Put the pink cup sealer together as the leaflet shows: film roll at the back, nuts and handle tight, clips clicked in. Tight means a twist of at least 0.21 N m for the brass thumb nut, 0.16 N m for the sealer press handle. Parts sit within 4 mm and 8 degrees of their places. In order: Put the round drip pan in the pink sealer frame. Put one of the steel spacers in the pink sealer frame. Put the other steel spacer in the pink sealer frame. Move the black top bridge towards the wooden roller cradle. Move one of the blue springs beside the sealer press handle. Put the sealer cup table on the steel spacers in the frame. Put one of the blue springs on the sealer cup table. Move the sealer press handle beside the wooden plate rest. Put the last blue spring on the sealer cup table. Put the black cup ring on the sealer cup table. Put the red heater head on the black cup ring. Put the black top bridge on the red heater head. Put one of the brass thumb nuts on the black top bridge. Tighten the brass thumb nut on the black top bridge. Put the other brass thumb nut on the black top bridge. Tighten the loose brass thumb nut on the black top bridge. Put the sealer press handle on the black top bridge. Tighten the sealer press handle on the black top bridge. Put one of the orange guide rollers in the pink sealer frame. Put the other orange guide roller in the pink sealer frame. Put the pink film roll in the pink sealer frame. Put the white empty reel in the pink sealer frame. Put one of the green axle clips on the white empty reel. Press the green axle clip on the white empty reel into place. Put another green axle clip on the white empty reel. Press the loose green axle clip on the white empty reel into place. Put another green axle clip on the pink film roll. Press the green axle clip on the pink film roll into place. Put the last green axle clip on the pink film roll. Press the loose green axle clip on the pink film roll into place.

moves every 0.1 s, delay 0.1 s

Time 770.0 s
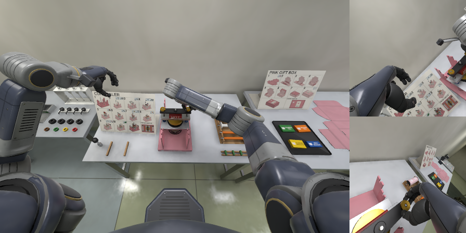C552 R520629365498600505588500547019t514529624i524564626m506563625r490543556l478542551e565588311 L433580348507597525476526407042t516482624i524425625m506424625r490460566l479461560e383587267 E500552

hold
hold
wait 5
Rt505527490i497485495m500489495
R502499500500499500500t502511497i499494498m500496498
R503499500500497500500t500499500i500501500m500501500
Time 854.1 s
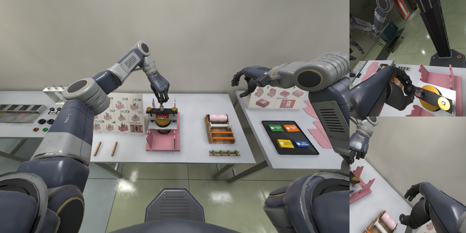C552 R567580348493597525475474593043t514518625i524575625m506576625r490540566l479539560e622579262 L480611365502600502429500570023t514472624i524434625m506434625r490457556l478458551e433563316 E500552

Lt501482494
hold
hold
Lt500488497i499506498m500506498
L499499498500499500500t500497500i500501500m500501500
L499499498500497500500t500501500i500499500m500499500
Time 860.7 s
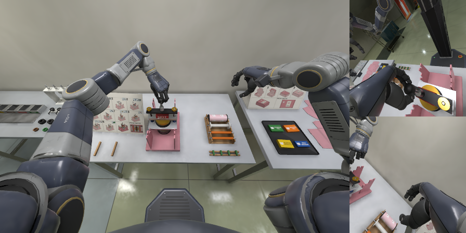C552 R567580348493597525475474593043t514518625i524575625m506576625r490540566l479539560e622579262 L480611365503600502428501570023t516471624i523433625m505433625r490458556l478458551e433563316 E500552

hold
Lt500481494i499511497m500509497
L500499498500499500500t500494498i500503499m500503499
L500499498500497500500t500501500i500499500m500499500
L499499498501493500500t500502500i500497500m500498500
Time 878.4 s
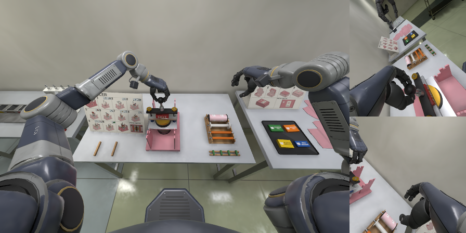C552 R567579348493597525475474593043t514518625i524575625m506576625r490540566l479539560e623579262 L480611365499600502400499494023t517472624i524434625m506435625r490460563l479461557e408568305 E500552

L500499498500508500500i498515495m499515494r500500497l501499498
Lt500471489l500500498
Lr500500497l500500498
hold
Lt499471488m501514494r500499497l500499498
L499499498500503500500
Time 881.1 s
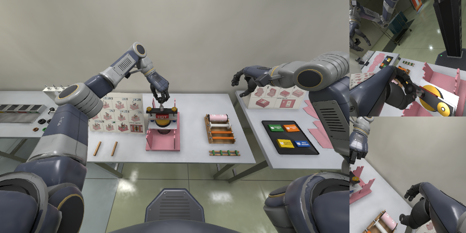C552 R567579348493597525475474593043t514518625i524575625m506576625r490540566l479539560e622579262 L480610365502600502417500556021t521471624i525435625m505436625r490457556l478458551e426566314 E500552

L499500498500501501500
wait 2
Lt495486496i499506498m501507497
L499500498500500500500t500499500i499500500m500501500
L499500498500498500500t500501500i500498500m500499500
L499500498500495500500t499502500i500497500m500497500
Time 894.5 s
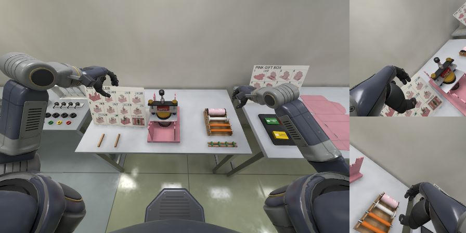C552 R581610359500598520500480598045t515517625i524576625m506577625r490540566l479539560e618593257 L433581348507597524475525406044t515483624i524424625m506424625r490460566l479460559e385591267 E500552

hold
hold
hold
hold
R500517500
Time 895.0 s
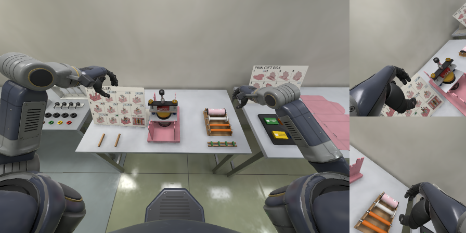C552 R582609359500598520500480598045t515517625i524576625m506577625r490540566l479539560e618593259 L432580348507597525475525407044t515483624i524424625m506424625r490460566l479460559e385591269 E500552

R501535498
R501546497e487525485
R502551498e486524485
R501554500e484524486
R501555501e483523488
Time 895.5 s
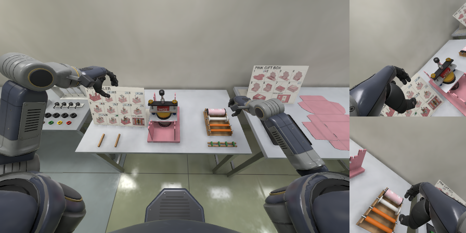C552 R582631360500598520500480598045t515517625i524576625m506577625r490540566l479539560e611606252 L432580348507597525475526407044t515483624i524424625m506424625r490460566l479460559e385591269 E500552

R501554500e483521489
R501553499e483519491
R501551499e484516494
R501547499e486513497 L500499498
R501537499e489510499
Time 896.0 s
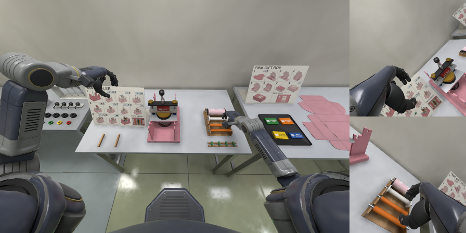C552 R583661360500598520500480598045t515517625i524576625m506577625r490540566l479539560e602616248 L432580348507597525475526407044t515483624i524424625m506424625r490460566l479460559e385591269 E500552

R500525499e492507500
R500512499500501500500e496503501
R501503499
hold
hold
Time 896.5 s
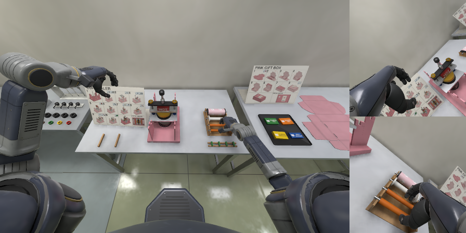C552 R583670360500598520501480598045t515517625i524576625m506577625r490540566l479539560e600617248 L432580348507597525475526407044t515483624i524424625m506424625r490460566l479460559e385591269 E500552

R500499499
hold
R500506499501500500500t500506500i499495500m500495500
R501518499
R502525499i500495500m500495500
R500524499t500505500i500495500m500495500
R500516499t500504500i500496500m500495500
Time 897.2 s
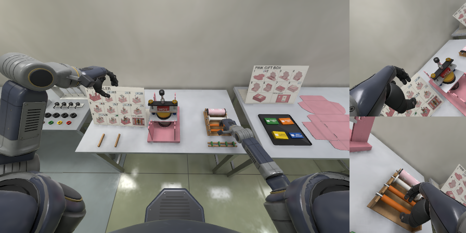C552 R584678360500598521501479598034t515523625i524571625m506571625r490540566l479539560e598619248 L432580348507597525475526407044t515483624i524424625m506424625r490460566l479460559e385591269 E500552

R500507499t500504500i500495500m500495500
Rt500505500i500495500m500495500
Rt499505500i500495500m500495500
Rt499505500i500495500m500495500
Rt500505500i500495500m500495500
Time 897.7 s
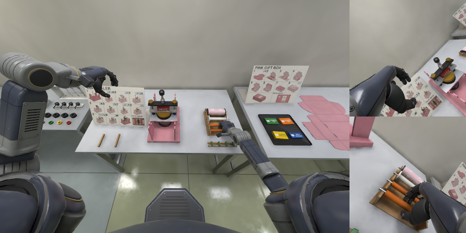C552 R583682360500598521501479598019t515530625i524563625m506563626r490540566l479539560e597620248 L432580348507597525475526407044t515483624i524424625m506424625r490460566l479460559e385591269 E500552

Rt500505500i500495500m500499500
Rt500504499i500498500m500497499
Rt501513496i499495498m500494497r500500498l500501498
Rt502520492i498490496m499489495r500500497l500500497
Rt502522491i498488495m499488494
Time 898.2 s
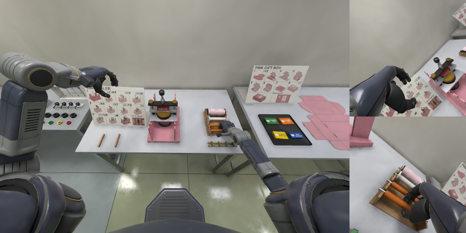C552 R583682360500598521501479598014t515533625i524561626m506562626r490540565l479539559e597620248 L432580348507597525475525407044t515483624i524424625m506424625r490460566l479460559e385591269 E500552

Rt502522492i498487496m499487495r500500497l501500497
Ri498488496r500500497
R500490499m500488495l501501498
R500474499r500500497l500500498
R497460498501500500500e510493497
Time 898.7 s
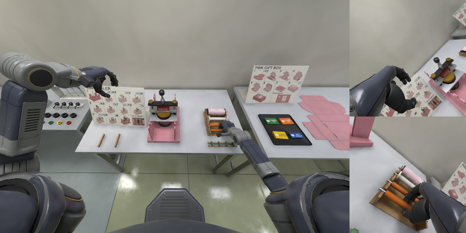C552 R583679360500598521501479598012t515533624i524561626m506561626r491540561l479540555e598619247 L432580348507597525475525407044t515483624i524424625m506424625r490460566l479460559e385591268 E500552

R492453498502499500500r500501497l500500498
R479459498504499500500
R463471498506500500500
R453479498508500500500r499501499l500501499
R450481498509500500500
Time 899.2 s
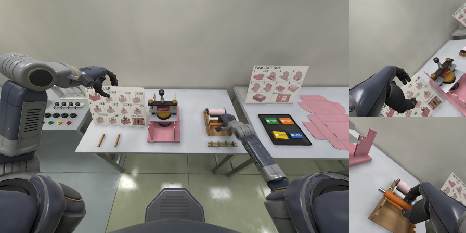C552 R571659360500596528501472596012t515533624i524560625m507561626r491541558l479540552e591623244 L432580348507597525475525407044t515483624i524424625m506424625r490460566l479460559e385591269 E500552

R450482498509500500500e460520495
R451483497509500500500r500501499l500501499e459517496
R451483497509500500500e457514495
R451482497509500500500
R453483497508500499500e461508497
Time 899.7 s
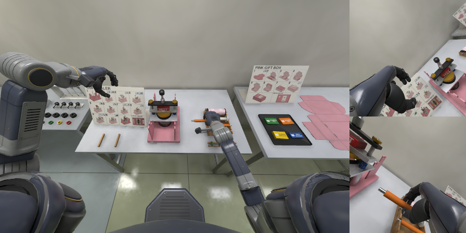C552 R544649359500590544501456590012t515533624i524560625m507561626r490542556l478541551e568633241 L432580348507597525475525407044t515483624i524424625m506424625r490460566l479460559e385591269 E500552

R458485498507500499500e476504501
R463487498507500500500e489502505
R464488497507500500500e502500512
R462487497507500500500
R459484498508499500500
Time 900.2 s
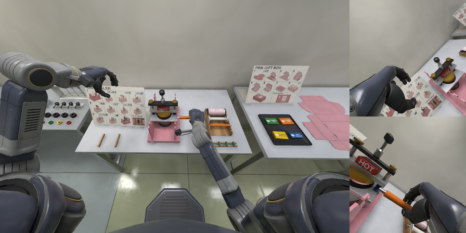C552 R522642359501583555500445583012t515533624i524560625m507561626r490542556l478541551e564633246 L433580348507597525475526407044t515483624i524424625m506424625r490460566l479460559e385591269 E500552

R454483498509499500500
R451483498509500501500
R449485497509500501500e495488551
R449493497509499500500e487488547
R452508497508499500500e479489537
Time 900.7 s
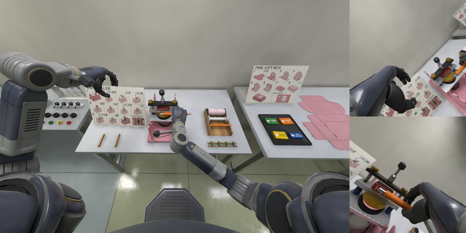C552 R496633359501573568500432573012t515533624i524560625m507561626r490542556l478541551e564628270 L433580348507597525475525407044t515483624i524424625m506424625r490460566l479460559e385591269 E500552

R461523497507499500500
R476534497505499500500
R489537498
R497530498
R500518499500500501500
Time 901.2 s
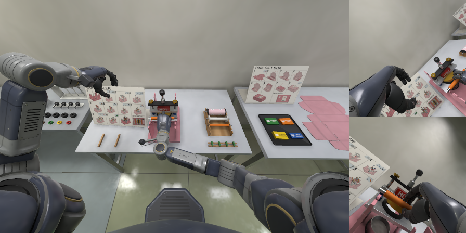C552 R481648358501567575500425567012t515533624i524560625m507561626r490542556l478541551e555626276 L433580348507597525475526407044t515483624i524424625m506424625r490460566l479460559e386591269 E500552

R501508499
hold
Rt503523492r500501499
hold
hold
hold
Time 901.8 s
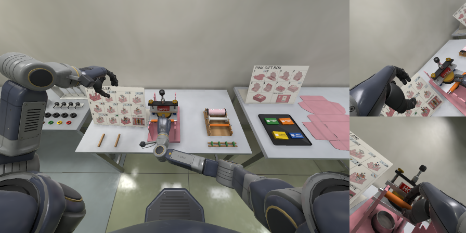C552 R481652359500567574500426567012t515533624i524560625m507561626r490543556l478542551e555626276 L433580348507597525475526407044t515483624i524424625m506424625r490460566l479460559e386591269 E500552

R502499498
hold
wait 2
R501500499
R502503499
R502504499500500501500
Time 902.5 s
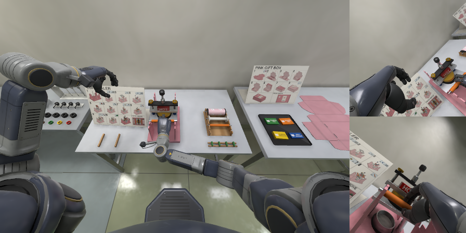C552 R481653358500567574500426567012t515533624i524560625m507561626r490543556l478542551e555627276 L433580348507597525475526407044t515483624i524424625m506424625r490460566l479460559e386591269 E500552

R501505499
R501505499
R501504499
R501504498
R501505498
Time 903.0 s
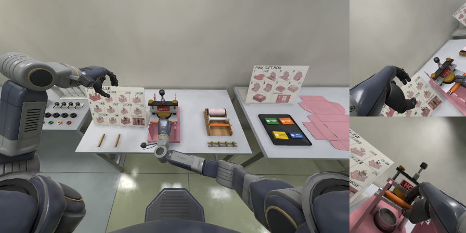C552 R481656358500567574501426567012t515533624i524560625m507561626r490543556l478542551e555627276 L433580348507597525475526407044t515483624i524424625m506424625r490460566l479460559e386591269 E500552

R501505499
R501505499
R501504499
R501503499
hold
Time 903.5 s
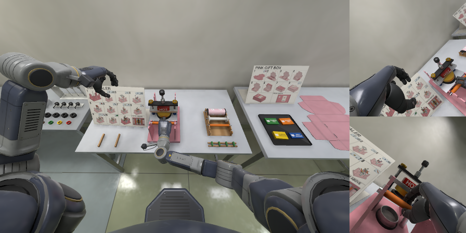C552 R481658358500567574501426567012t515533624i524560625m507560626r490543556l478542551e554627276 L433580348507597525475526407044t515483624i524424625m506424625r490460566l479460559e386591269 E500552

R501500499500501501500
hold
R501500499500500500500t503521492
Rt501510497i499495498m499494498
Rt500499500i500501500m500500501
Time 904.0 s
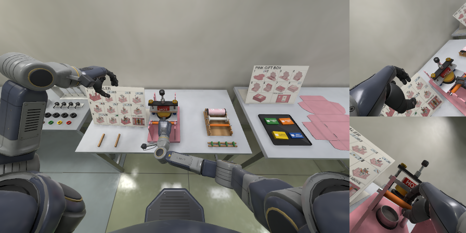C552 R481658358500567574501426567013t515533624i524561626m507561626r490543556l478542551e554626276 L433580348507597525475526407044t515483624i524424625m506424625r490460566l479460559e386591269 E500552

Rt500498500i500502500m500502500
Rt500497500i500503500m500503499
R501491493t500497500i500503500m500503499
R501477483t500492500i500508500m500508500r500498502l500499501
R501462481t500487500i500512500m500513500r500499504l500499503e509503492
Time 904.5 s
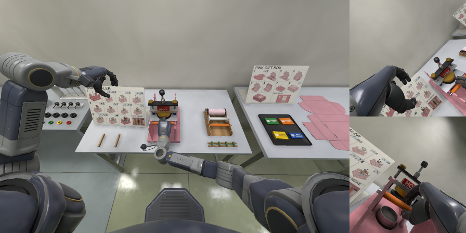C552 R481654355500567574501426567023t515528625i524566626m507566626r490542556l478541551e555628273 L433580348507597525475525407044t515483624i524424625m506424625r490460566l479460559e386591268 E500552

R502452488r500497505l501497504e507500498
R509450496499500500500r500499506l501499505e508500498
R520454502497500500500m500501500e512502494
R534471506494500500500r500500504l500500503e517505484
R546493509492500500500
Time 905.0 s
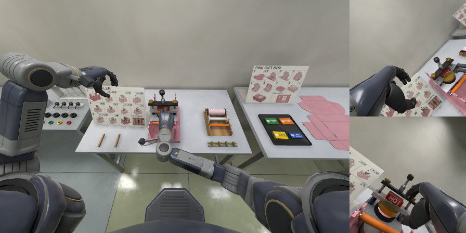C552 R490632353500571570501430571044t515517624i524576626m507576626r490540564l479539557e562629269 L433580348507597525475526407044t515483624i524424625m506424625r490460566l479460559e386591269 E500552

R552506509492500500500r500500502l500500502
R553511509492500500500
R553512509491500500500e501506462
R553513510491500500500r500500501e498503471
R554513510491500500500e499502481
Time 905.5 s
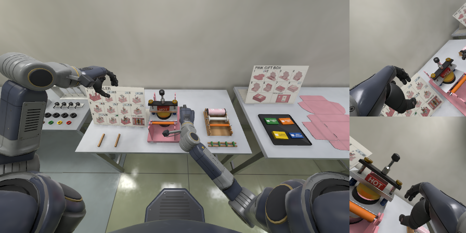C552 R517638359499582558501442582044t515517624i524576626m507576626r490540566l479539559e565633248 L432580348507597525475526407044t515483624i524424625m506424625r490460566l479460559e385591269 E500552

R554512510491500500500e506500492
R554512509491500500500e519496502
R554513509491500499500
R554514509490500499500
R553513509490500500500
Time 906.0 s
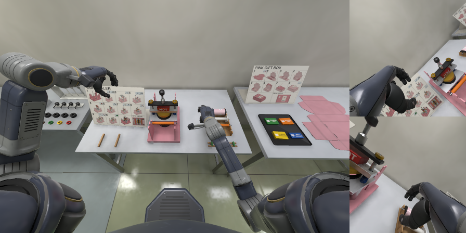C552 R546645364500591542500458591044t515517624i524576626m507576626r490540566l479539559e576630248 L432580348507597525475526407044t515483624i524424625m506424625r490460566l479460559e385591269 E500552

R553513510491500500500e542482514
R553513510491500500500e542478514
R552515509491500500500e537477514
R550518509491500500500e532477514
R541525507493500500500e522483512
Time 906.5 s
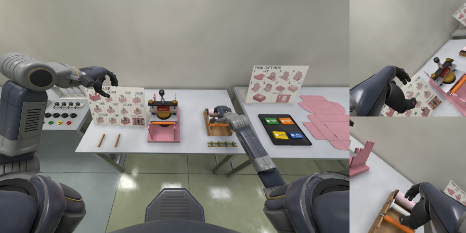C552 R575654369500597526500474597044t515517624i524576626m507576626r490540566l479539559e596619256 L432580348507597525475526407044t515483624i524424625m506424625r490460566l479460559e385591269 E500552

R530534505495500501500e510490509
R517535502497500500500e502497506
R507528500
R501517499
R500507499
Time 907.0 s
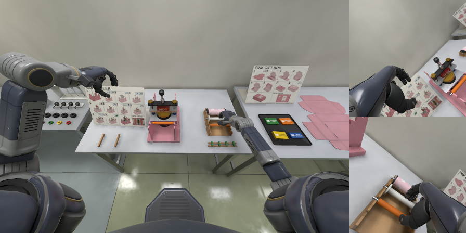C552 R584670371500598521500479598044t515517624i524576626m507576626r490540566l479539559e598617258 L432580348507597525475525407044t515483624i524424625m506424625r490460566l479460559e385591268 E500552

hold
hold
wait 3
R499499499
hold
R499499499
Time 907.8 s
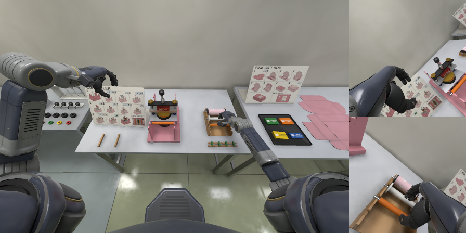C552 R583670371500598521500479598044t515517624i524576626m507576626r490540566l479539559e598617258 L432580348507597525475525407044t515483624i524424625m506424625r490460566l479460559e385591269 E500552

hold
hold
R500512499500500501500t500506500i500494500m500494500
R501524499
R500526499i500494500m500494500
R500521499t500505500i500494500m500494500
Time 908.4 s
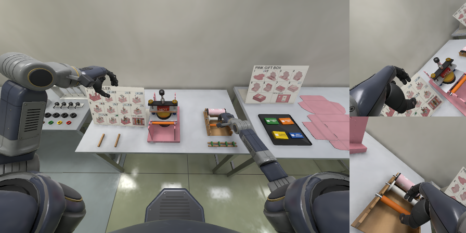C552 R583677371499598521500479598034t515522625i524571626m507571626r490540566l479539559e596618259 L432580348507597525475526407044t515483624i524424625m506424625r490460566l479460559e385591269 E500552

R500511498t500504500i500494500m500494500
R500503498t500505500i500494500m500494500
Rt500505500i500494500m500494500
Rt500505500i500494500m500494500
Rt500505500i500498500m500499500
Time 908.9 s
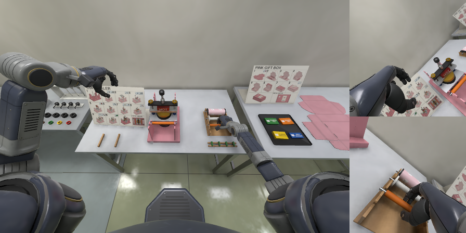C552 R583681371499598521500479598020t515528625i524563626m507563626r490540566l479539559e595619259 L432580348507597525475526407044t515483624i524424625m506424625r490460566l479460559e385591269 E500552

Rt500505500m500500499
Rt500505500i500500499
Rt500504499i499495499m499495499
Rt501512496i498490497m499490497r500500498l500500499
Rt502519493i498485496m499487495r500500497l501500497
Rt502521492i498485495m499487494
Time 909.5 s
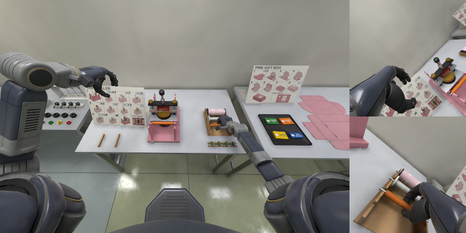C552 R583681371499598521500479598013t515533624i524561626m506561626r490540565l478539559e595619259 L432580348507597525475525407044t515483624i524424625m506424625r490460566l479460559e385591268 E500552

Ri498486495r500500497
R500497499t502521492r500500497l500500498
R500486499l500500498
R500473499r500500497l500501498
R500465499e510493498
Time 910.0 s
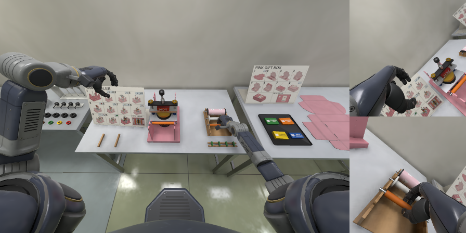C552 R583678371499598521500479598012t515533624i524560626m505560625r491540561l479539555e596619258 L432580348507597525475525407044t515483624i524424625m506424625r490460566l479460559e385591268 E500552

R500465499i498488495m500489495r500500497l500501498
R500471499
R500480499
R500489500i498488496r499501499l500501498
hold
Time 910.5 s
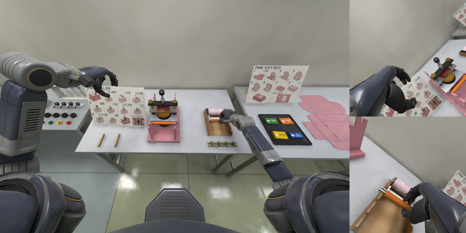C552 R583664371500598521500479598012t515533624i524560625m506560625r491540558l479541552e599616258 L432580348507597525475525407044t515483624i524424625m506424625r490460566l479460559e385591269 E500552

hold
Rr500501499
hold
B506503500
Rr500502499 B516507500
B528512500
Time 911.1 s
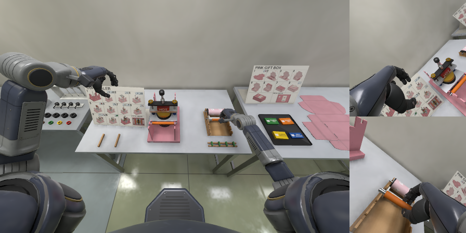C552 R583663372499598521500479598012t515533624i524560626m506560625r490542556l478542551e598616261 L432579348506597525475526407044t515483624i524424625m506424625r490460566l479460559e384591271 E500552

B538516500
B545519499
B549521499
B550522499
B548521500
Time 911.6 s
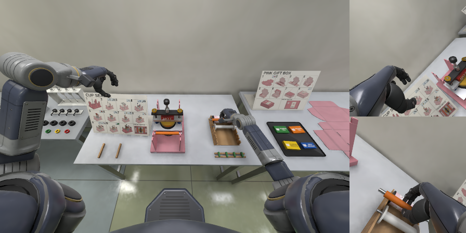C552 R583664371499598521500479598012t515533624i524560626m506560625r490543556l478542551e598616260 L432580348507597524475525407044t515483624i524424625m506424625r490460566l479460559e384591271 E500552

R501498497500500500500 B543518500
R501498497 B536515500
B527512499
B516507500
hold
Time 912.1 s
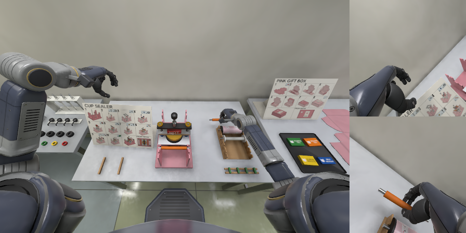C552 R584663370500598520500480598012t515533624i524560626m506560625r490543556l478542551e600616256 L433580347507597524475525407044t515483624i524424625m506424625r490460566l479460559e385591267 E500552

hold
hold
hold
hold
hold
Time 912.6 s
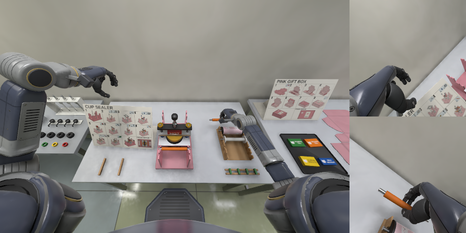C552 R583663371499598521500479598012t515533624i524560626m506560625r490543556l478542551e599616259 L432580348507597525475526407044t515483624i524424625m506424625r490460566l479460559e385591269 E500552

hold
hold
hold
hold
R498483499t503522491m500490495
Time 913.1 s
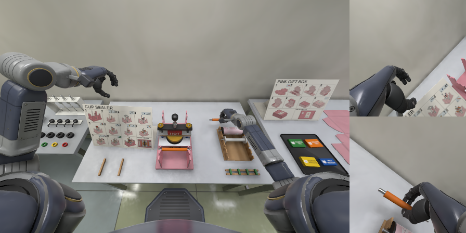C552 R583663371499598521500479598012t515533624i524560626m506560625r490543556l478542551e600616258 L432580348507597525475526407044t515483624i524424625m506424625r490460566l479460559e385591269 E500552

R494467499498500500500
R484461498495500500500
R472462496492500500500
R461470494489500500500e504484531
R454479494487500500500e500482538
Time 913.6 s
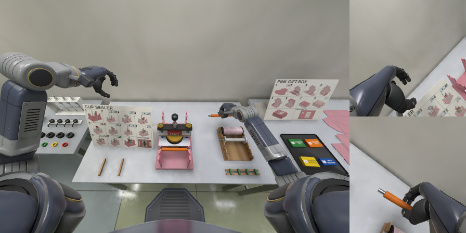C552 R574647370499599512500488599012t515533624i525560626m507561625r490543556l478542551e602610267 L432580348507597525475526407044t515483624i524424625m506424625r490460566l479460559e385591269 E500552

R452485494486500500500e493482542
R451486494486500500500e488482543
R451486494486500500500e483482544
R451486493486500500500e478482543
R452486493486501500500i497487495e473481541
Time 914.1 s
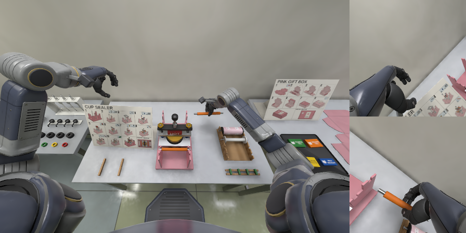C552 R548639365500599485500515599012t515533624i525560626m507561625r490543556l478542551e595601289 L432580348507597525475525407044t515483624i524424625m506424625r490460566l479460559e385591268 E500552

R452486494486501500500e469481538
R452487494486500500500e465481535
R452488494486500500500e461481532
R451491493486500500500e458482528
R451496493486500501500e455485523
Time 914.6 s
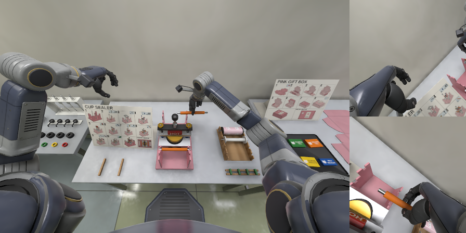C552 R521632361500591459501541591012t515533624i524560626m507561625r490543556l478542551e576591307 L432580348507597525475525407044t515483624i524424625m506424625r490460566l479460559e385591268 E500552

R456509494487500501500e456491516
R462523495489500500500e459496509
R475534496493500500500
R488538497497500500500
R497533498
